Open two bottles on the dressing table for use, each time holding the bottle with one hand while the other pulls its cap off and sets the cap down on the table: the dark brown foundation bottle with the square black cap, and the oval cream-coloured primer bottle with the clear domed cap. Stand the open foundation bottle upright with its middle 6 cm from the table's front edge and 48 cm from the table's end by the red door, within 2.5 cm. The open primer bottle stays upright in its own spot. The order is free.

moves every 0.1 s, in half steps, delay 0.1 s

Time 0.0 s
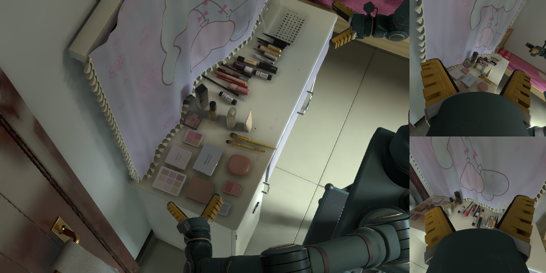C566 R580871507401507514513490599087e640786482 L477870369492507599597479510087e528797307

hold
R497502499500498500500 L501502506498500501500
R495506498499496498500 L502506517494500501500
R492512497498492496500 L502514541487498502500
R489518496498488496500 L504520563480498501500
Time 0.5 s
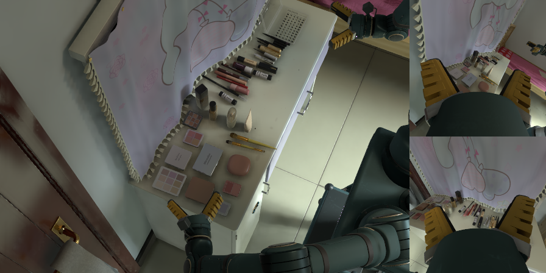C566 R579872507401508511510491599087e639787483 L477871373491512599597480511087e528797309

R487524495497482495500 L507526581474498502500
R482528495496480493500 L507532592470496502500
R479530494498478492500 L507534597468496502500
R478534491498476492500 L508534598468498502500
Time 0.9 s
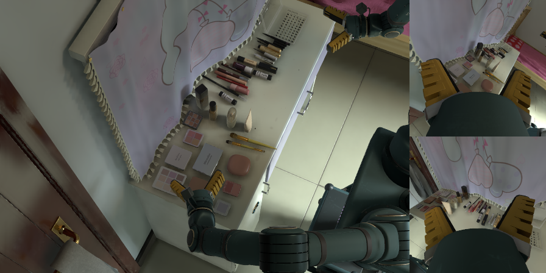C566 R576878506401513496495492600087e636791487 L479878392489532594597485517087e527794319

R479534493498476492500 L507534597469498500500
R478534491499474489500 L508532598467498501500
R478534491499474489500 L507532597467498501500
R479534493500476491500 L508532598469498500500
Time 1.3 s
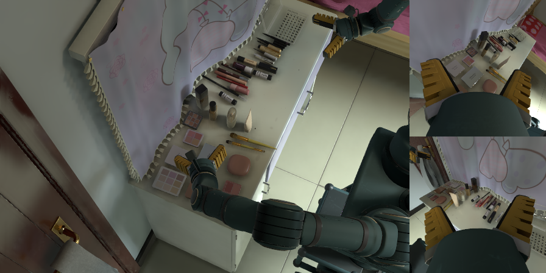C566 R571885504405520478476494597087e631796490 L481885413488553584597489521087e525794334

R479536493500476491500 L508534598470496499500
R479534493499476489465 L507532597471494501467
R478534491502476490500 L507532595476490501500
R476534492502474490500 L506532599479486502500
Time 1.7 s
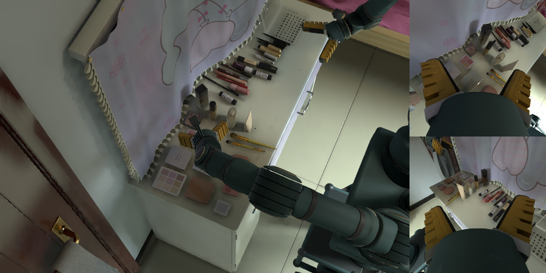C566 R566893502412526461459496591087e625802493 L482892434485568571596494526087e525797354

R477536494502474490500 L506534598482480500500
R477534494502476490500 L506532599487474500500
R480532492503478492500 L508530590492472502500
R483526493504480494500 L506526575496472502500e485550532
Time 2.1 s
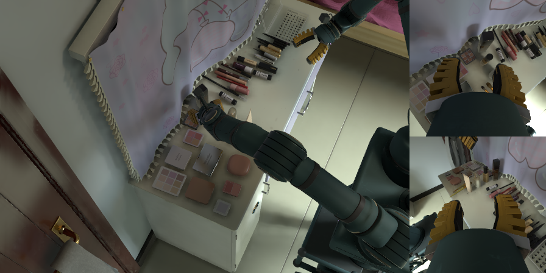C566 R562900501422532446443498582053e618808496 L484899455474575560591498542055e529803374

R483522493502482495500 L500522564498472501500e480554523
R486522494502484495500 L500518563500472504500
R488522495502486495500 L503518556502474504500
R489516496502488495500 L502510541502480504500
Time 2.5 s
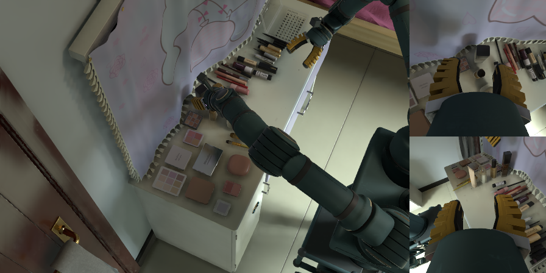C566 R558905499431536437433500574053e613813496 L485904468461575553580499560055e527814381

R492510497503492496500 L500506522501486502500
R496506497 L501502511
hold
L500500500
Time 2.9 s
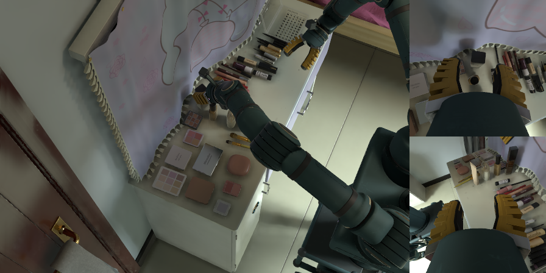C566 R557906499434538435430500572053e611814496 L485904471457575551576500565055e528816384

hold
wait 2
L496510506
L490524512
L484542521500502500500
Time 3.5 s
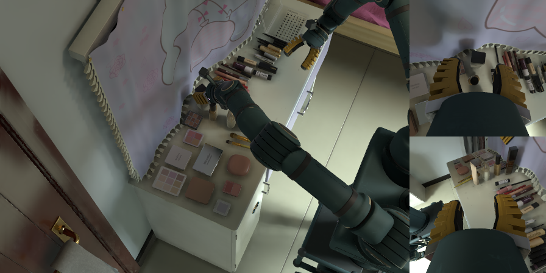C566 R557906499433538436430500572053e611814496 L484906472457575551576500564055e528819385

L477550527
L479550526
L483540520
L487528515
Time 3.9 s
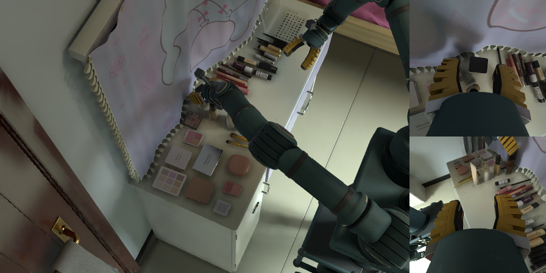C566 R557906499433538436430500572053e611814496 L480916477458575551577500564055e527830390

L490522512
L495512507
hold
R500500500
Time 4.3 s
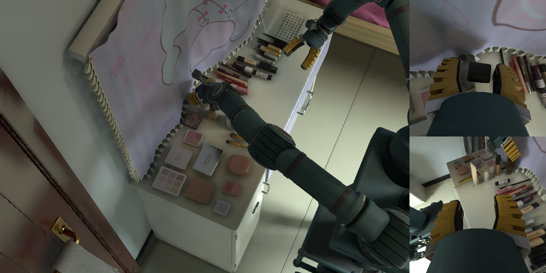C566 R557906499433538436430500572053e611814496 L479920479458575551577500564055e527834391

L500500500500502500460
L500500500500502500460
L500500500500500500460
hold
